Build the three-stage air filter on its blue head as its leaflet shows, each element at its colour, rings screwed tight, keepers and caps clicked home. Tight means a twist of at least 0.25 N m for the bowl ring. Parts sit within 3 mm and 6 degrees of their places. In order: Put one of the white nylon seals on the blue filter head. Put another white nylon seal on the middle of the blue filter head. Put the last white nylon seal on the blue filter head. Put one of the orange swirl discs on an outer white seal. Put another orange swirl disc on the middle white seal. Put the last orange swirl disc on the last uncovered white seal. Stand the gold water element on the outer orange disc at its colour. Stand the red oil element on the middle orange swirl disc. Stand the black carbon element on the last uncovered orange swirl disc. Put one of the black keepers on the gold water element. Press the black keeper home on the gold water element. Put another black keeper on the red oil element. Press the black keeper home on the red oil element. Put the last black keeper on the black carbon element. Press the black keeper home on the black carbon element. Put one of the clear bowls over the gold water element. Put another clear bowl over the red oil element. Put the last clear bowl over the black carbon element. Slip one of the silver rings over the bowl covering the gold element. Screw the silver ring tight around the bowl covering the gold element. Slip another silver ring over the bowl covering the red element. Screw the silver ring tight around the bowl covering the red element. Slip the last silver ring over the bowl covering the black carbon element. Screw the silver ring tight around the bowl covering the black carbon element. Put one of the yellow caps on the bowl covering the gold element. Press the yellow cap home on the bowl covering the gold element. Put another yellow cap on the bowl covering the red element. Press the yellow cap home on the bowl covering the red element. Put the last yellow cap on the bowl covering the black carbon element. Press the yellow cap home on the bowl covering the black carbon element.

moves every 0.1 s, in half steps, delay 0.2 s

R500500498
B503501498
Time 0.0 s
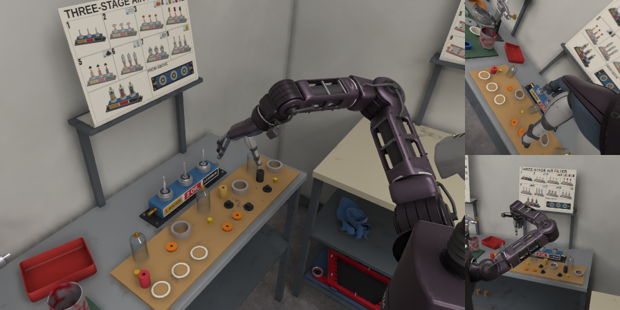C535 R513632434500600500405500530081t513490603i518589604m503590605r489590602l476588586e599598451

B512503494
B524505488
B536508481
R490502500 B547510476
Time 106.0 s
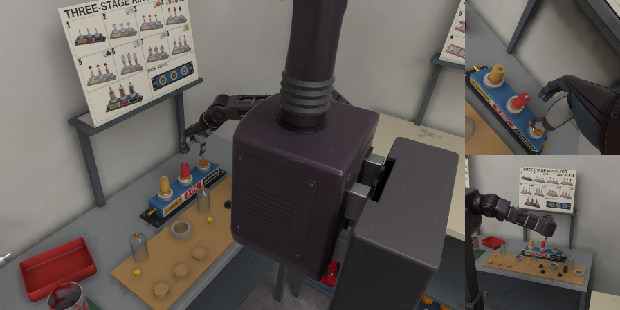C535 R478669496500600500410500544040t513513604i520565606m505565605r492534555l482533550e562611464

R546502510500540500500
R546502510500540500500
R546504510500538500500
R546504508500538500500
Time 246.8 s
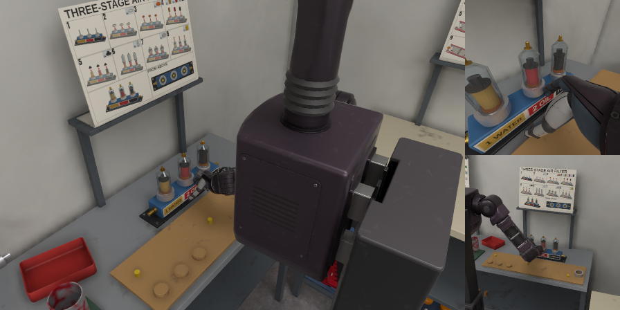C535 R478695478432573508511500599071t513498604i515583605m505581605r492534556l482533550e566642437

R563500526i500506499
R562498569i500507499e537464536
R521498598e492468548
R462498589e444486542
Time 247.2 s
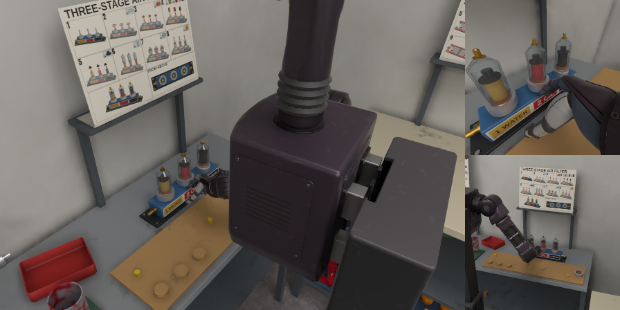C535 R479696476432573506509500600068t513498604i520576606m506581605r492534556l482533550e569641436

R418500554e415504523
R419500512e426512506
R461498482e469510495
R506498473
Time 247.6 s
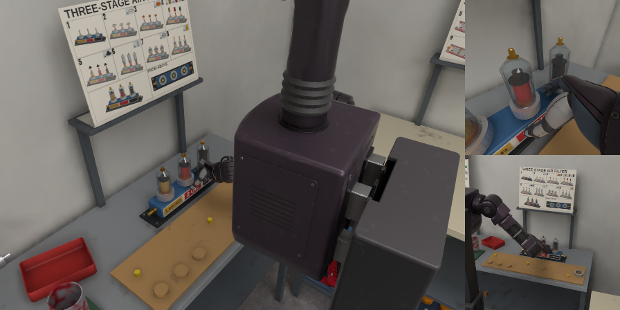C535 R475696493432573505508501600070t513498604i520580605m506581605r492534556l482533550e561638444

R531498481
R537498480m499497500
R534498472i499495501m499497500
R527498465i499494501m500499500
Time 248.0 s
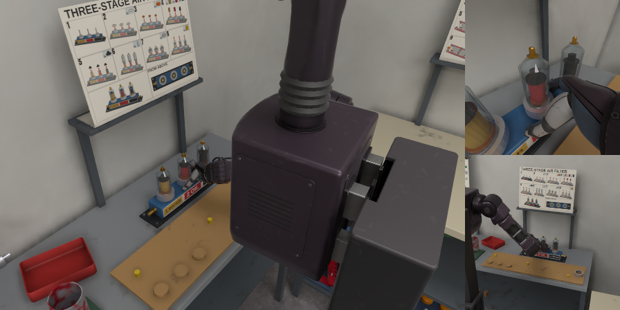C535 R473696490432573505508500600073t513498604i521584604m506583605r492534556l482533550e559639443

R517498459i499492502
R505498457
R490500455i501491502
R475500460i502490502e490510489
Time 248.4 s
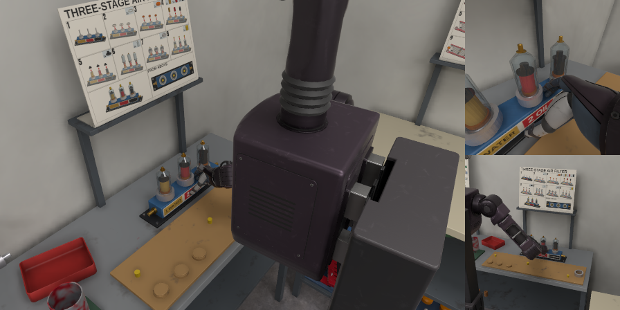C535 R479696485432573506509500600072t513498604i519585604m505581605r492534556l482533550e566639440

R462500466i502489502
R462502468i504488502
R476504466i506490501
R499502470i503501500
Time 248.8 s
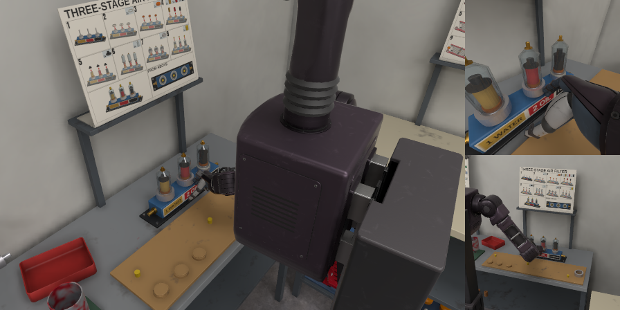C535 R478695478432573507511500599071t513498604i515582605m505581605r492534556l482533550e566641437

Ri500506499
R505498493
Ri499504499
hold
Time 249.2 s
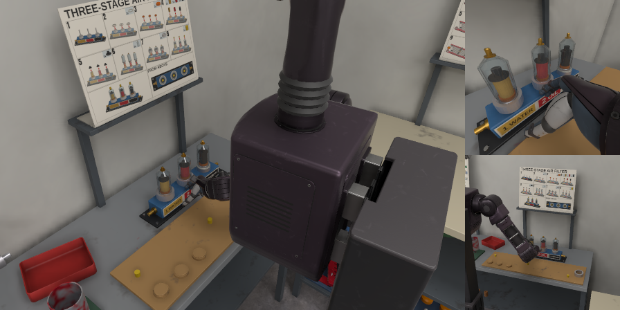C535 R474695472432573506509500600068t513498604i521576606m505581605r492534556l482533550e565643435

Ri500501500
hold
R519500515
R554500544
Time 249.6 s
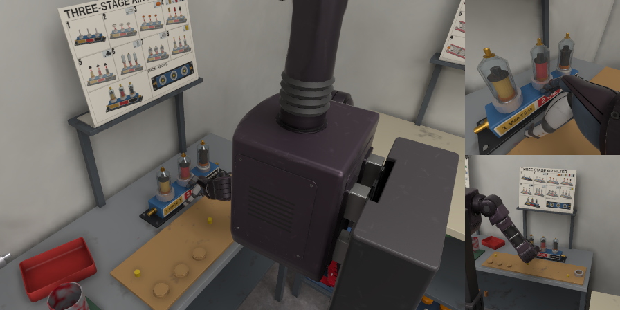C535 R475696472432573505508500600070t513498604i520580605m505581605r492534556l482533550e566643435

R555500574e533464537
R521498598e492468548
R465498591e444486540
R418500554e414504521
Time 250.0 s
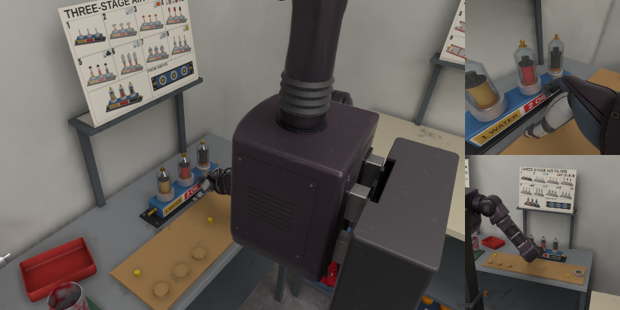C535 R483696480432573505508500600070t513498604i520581605m505581605r492534556l482533550e571639439

R419498512
R459496483
R506498475
R531498479
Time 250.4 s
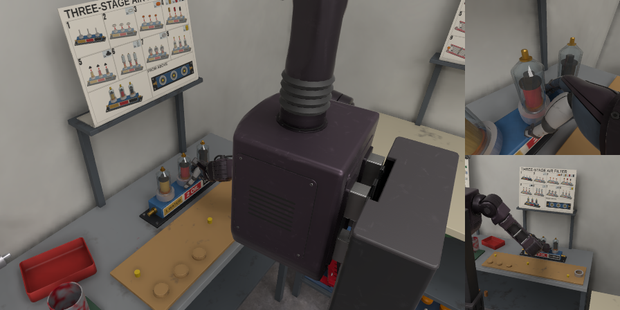C535 R471696493432573505508501600070t513498604i520581605m505581605r492534556l482533550e557638444

R537500480
R534500472i499495501m500497500
R527498465i499494501
R517498459i499492501
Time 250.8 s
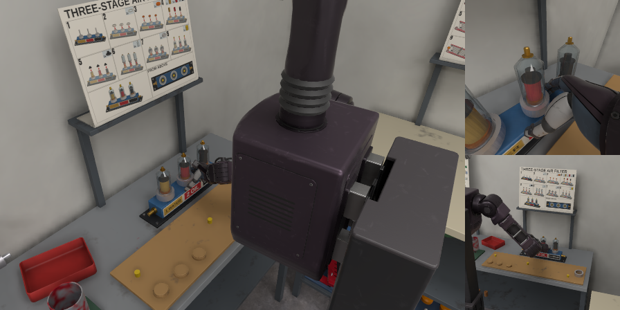C535 R475696490432573505508500600073t513498604i521585604m506582605r492534556l482533550e561639442

R505500455i500491502e516504489
R490500455i500491502
R475500460i501489502
R462500466i502487502
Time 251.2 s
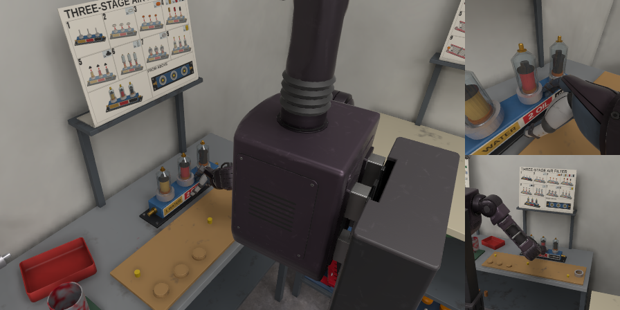C535 R479695483432573506509500600072t513498604i518586604m506580605r492534556l482533550e567639440

R463500464i503484503
R475500458i505480504
R502502475i507477504m501500500
R549504524i505488501
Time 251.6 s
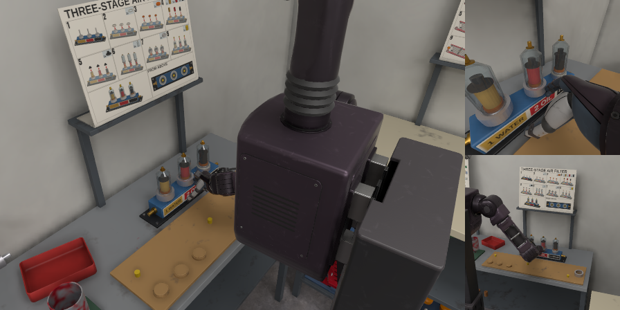C535 R477695478433573508511500599075t513498604i513591602m505581605r492534556l482533550e565642437

R559500571i501505500e537460538
R523498600i500510499e492466550
R479498591499494496500i499509499
R454496552500488488500
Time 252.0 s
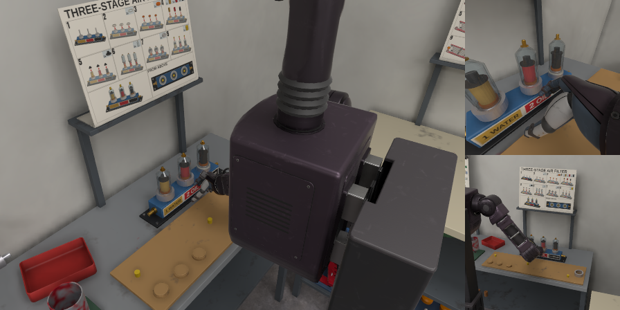C535 R482696480432573506509500600065t513498604i521571606m505580605r492534556l482533550e570639439

R447494521501482484500i500502500
R447494511501480484500
R461494509500484486500
R480496503
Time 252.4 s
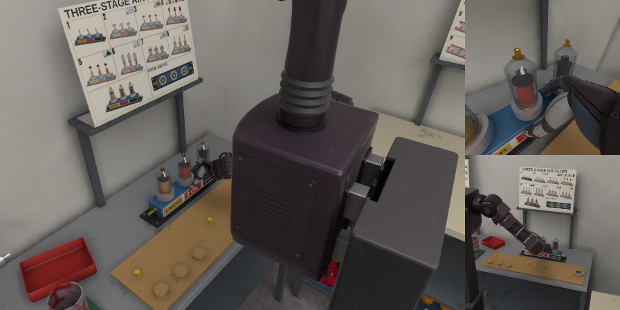C535 R476695493436577501501500600070t513498604i520580605m505580605r492534556l482533550e561634448

hold
hold
Rt500505500i500495500m500495500
hold
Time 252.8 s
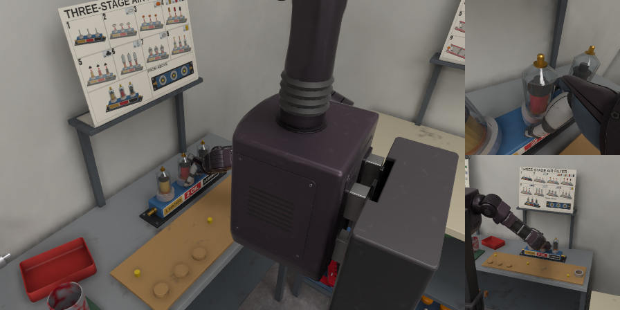C535 R471695494441581496494501600070t513498604i520581605m505580605r492534556l482533550e556632451

Rt500505500m500495500
Rt500505500i500496500m500495500
Rt500501500i500495500m500495500
Rm500495500
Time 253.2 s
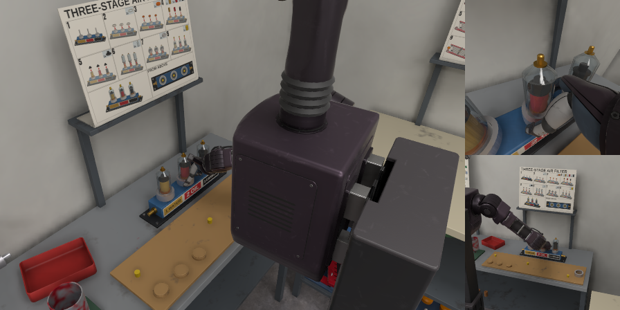C535 R471695494441581496494501600061t513502604i520576605m505576605r492534556l482533550e556632451

Rt500499500i500495500m500495500
Ri500495500m500495500
Ri500495500m500501500
Rt500509501i500498500m500497500l500500499
Rt501524498i499492499m500491498r500500498l500500498
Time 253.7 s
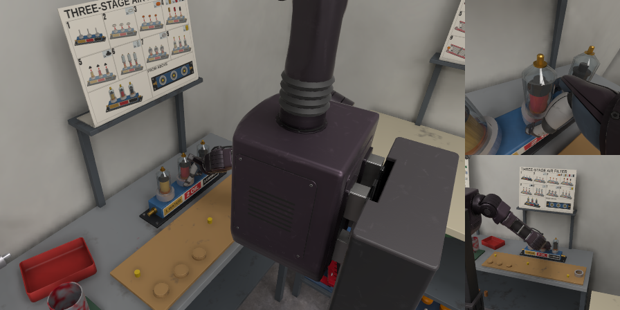C535 R471695495441581496494501600056t513501604i520569605m505570605r492534556l482533550e556632451

Rt502537494i498485498m500484496l501500498
Rt503538492i498482497m499482495r500500497l501500498
Rt503538492i498480497m499481495l501501498
Rr500500498
Rr500500498l500500498
Rt503538491r500500498l500500498
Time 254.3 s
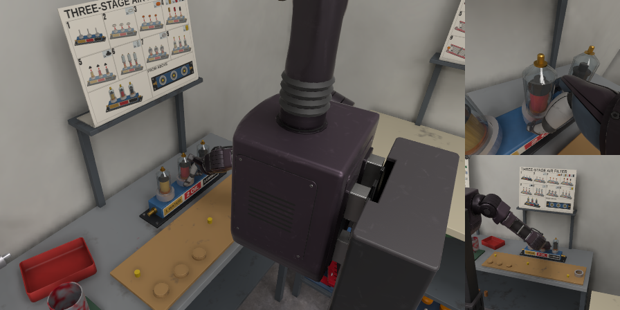C535 R471695494441581496494501600052t512505605i520569605m505569605r492534553l482533548e556632451

R500498498502502500500
R500498498502510500500r500500498l500500498
R500498498500520500500
R500500498500524500500
R502500498500524500500t505538492r500501498l500501499
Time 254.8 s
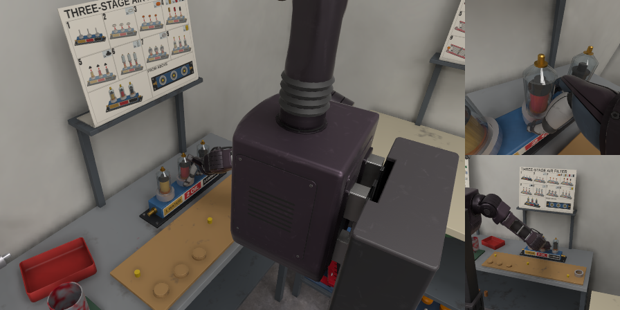C535 R471695494441581499498500600051t511505605i520569606m505569605r492534550l482534545e555633450

R502500498502520500500e490510489
R502500498502514500500t507538492l500501499
R502500498502510500500
R502500498502510500500t508538491r500501499l500501499
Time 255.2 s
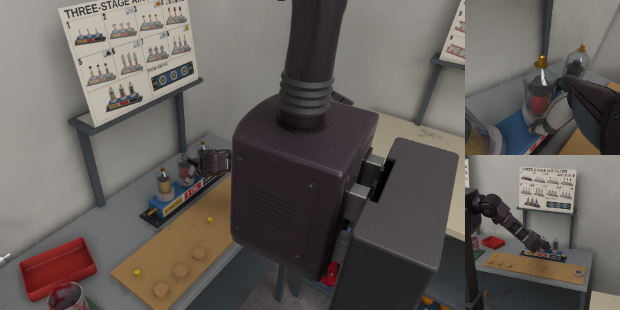C535 R471695494442581507512501599051t509505604i520568606m505569605r492535548l482534543e554636448

R502500498502512500500
R500500498502512500500
R500498498500498500500
hold
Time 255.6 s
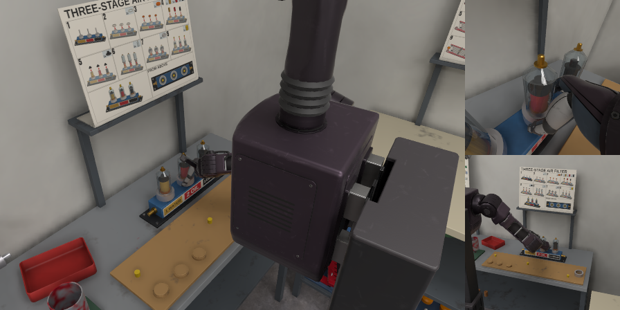C535 R471695494442581510517500599051t510505604i520569606m505569605r492536547l482535543e553637447

hold
hold
Rt508538492i498481496
R500498498500504500500
R500498498500512500500
